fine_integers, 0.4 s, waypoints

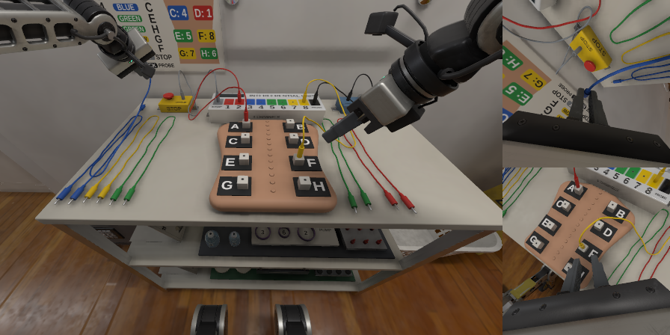R 400 -153 150, 36 37 -86, 71 -70 0, 20. L 706 310 150, 73 7 -68, -45 80 -40, 11. Base. Head 0 46. Camera 120 0 345, 70 0 -72, 0 -100 0
39992,-15300,15030,-26224,-10952,-7293,1975,70649,31045,14959,-7661,22024,-2412,1075,0,0,0,-14,8010

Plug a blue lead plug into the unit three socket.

38691,-16959,16412,-28709,-9265,-4429,1975,69312,23881,20310,-13204,19919,-4964,0,1,0,-2,-17,8005
